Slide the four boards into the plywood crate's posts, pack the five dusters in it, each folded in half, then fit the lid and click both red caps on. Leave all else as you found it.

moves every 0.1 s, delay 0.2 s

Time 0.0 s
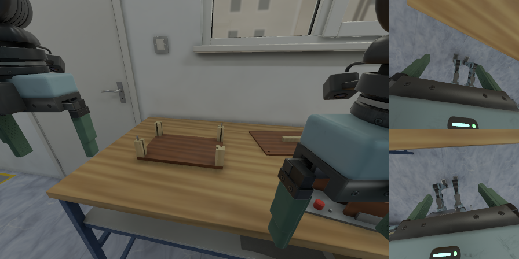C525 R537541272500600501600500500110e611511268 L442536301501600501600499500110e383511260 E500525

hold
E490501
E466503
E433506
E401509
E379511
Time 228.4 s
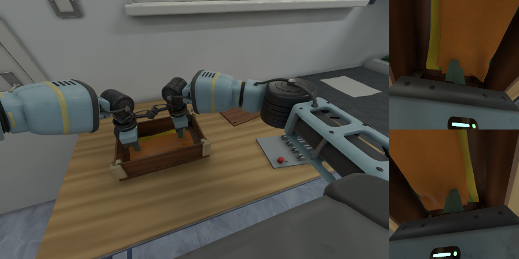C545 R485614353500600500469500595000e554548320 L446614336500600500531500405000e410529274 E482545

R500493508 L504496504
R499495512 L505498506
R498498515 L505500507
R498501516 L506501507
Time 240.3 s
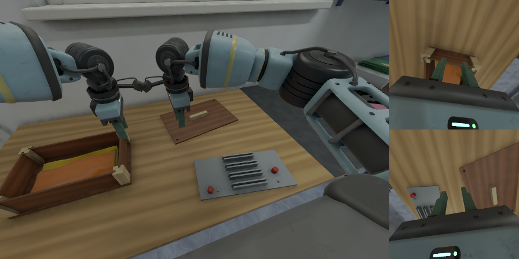C545 R488584344500600500469500595034e560533320 L445583330500600500531500405037e403512265 E482545

B503464500
B503463500
B503463500
B503462500
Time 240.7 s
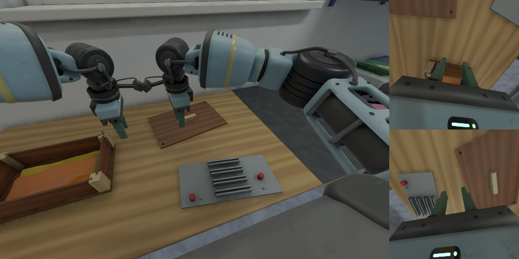C545 R488584344500600500469500595034e560533320 L445583330500600500531500405037e403512265 E482545

B502461500
B502461500
B503461500
B503460499
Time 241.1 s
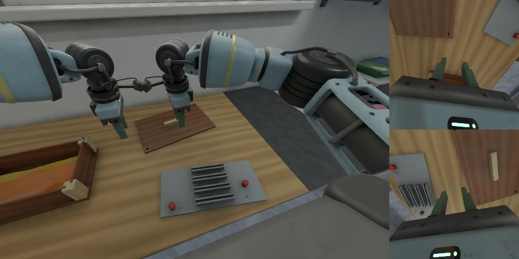C545 R488584344500600500469500595034e560533320 L445583330500600500531500405037e403512265 E482545

B503460499
B503460500
B503460500
B503460500
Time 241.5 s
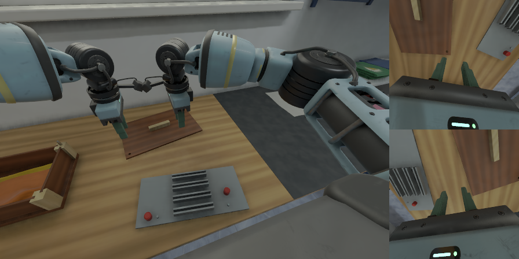C545 R488584344500600500469500595034e559533319 L445583330500600500531500405037e403512265 E482545

B503460500
B503459500
B503459500
B503459500
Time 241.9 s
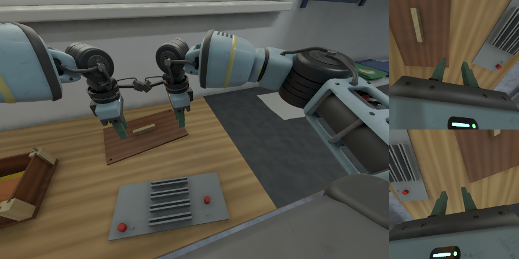C545 R488584344500600500469500595034e560533320 L445583330500600500531500405037e403512265 E482545

B503459500
B503459499
B503459499
B503459500
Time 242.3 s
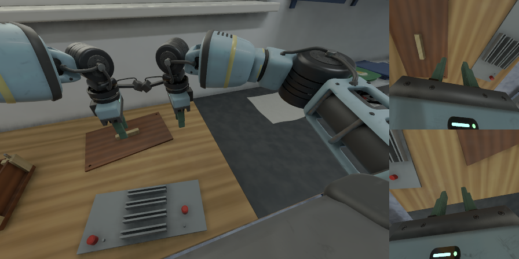C545 R488584344500600500469500595034e559533320 L445583330500600500531500405037e403512265 E482545

B503459500
B503459500
B503459500
B503459500
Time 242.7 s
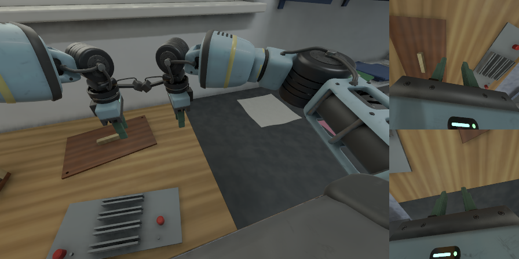C545 R488584344500600500469500595034e559533320 L445583330500600500531500405037e403512265 E482545

B503460500
B503460500
B503460500
B503461499
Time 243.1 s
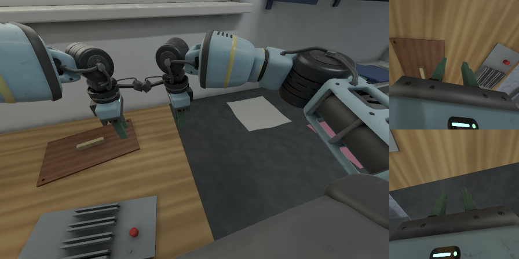C545 R488584344500600500469500595034e559533320 L445583330500600500531500405037e403512265 E482545

B503461499
B503461500
B503462500
B503462500
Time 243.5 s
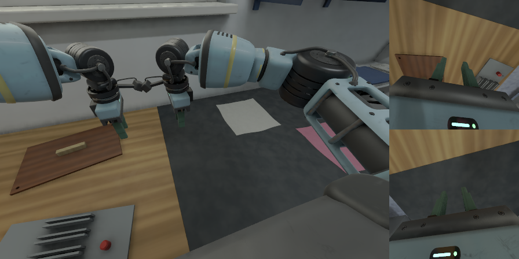C545 R488584344500600500469500595034e560533320 L445583330500600500531500405037e403512265 E482545

B503462500
B502463500
B502463500
B503464500
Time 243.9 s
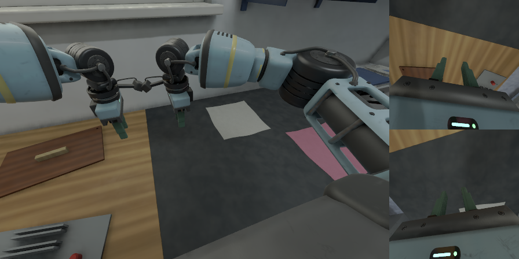C545 R488584344500600500469500595034e560533320 L445583330500600500531500405037e403512265 E482545

B503464500
B503465500
B502466500
B502467499
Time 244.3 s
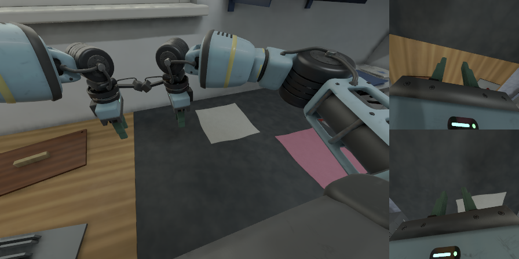C545 R488584344500600500469500595034e560533320 L445583330500600500531500405037e403512265 E482545

B502467499
B503468500
B503468500
B502469500
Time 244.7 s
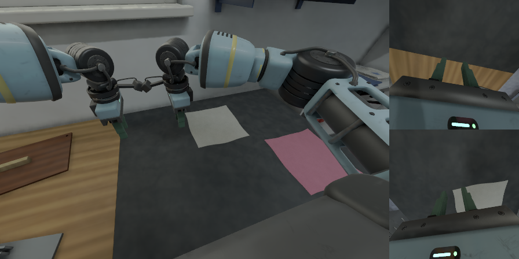C545 R488584344500600500469500595034e560533320 L445583330500600500531500405037e403512265 E482545

B502470500
B502471500
B502471500
B502472500
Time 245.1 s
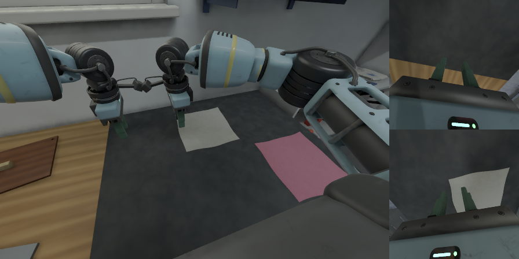C545 R488584344500600500469500595034e560533320 L445583330500600500531500405037e403512265 E482545

B502473500
B502475500
B502476500
B502476500
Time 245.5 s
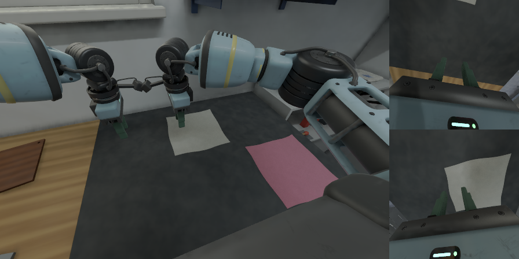C545 R488584344500600500469500595034e560533320 L445583330500600500531500405037e403512265 E482545

B502477500
B502478500
B501479499
B501480499
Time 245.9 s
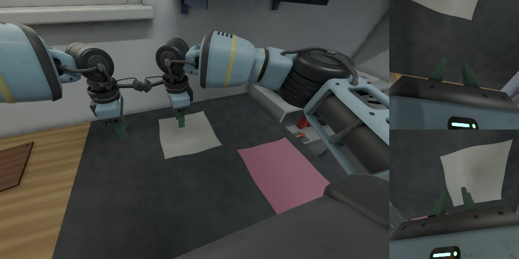C545 R488584344500600500469500595034e560533320 L445583330500600500531500405037e404512265 E482545

B501481500
B501482500
B502483500
B502484500
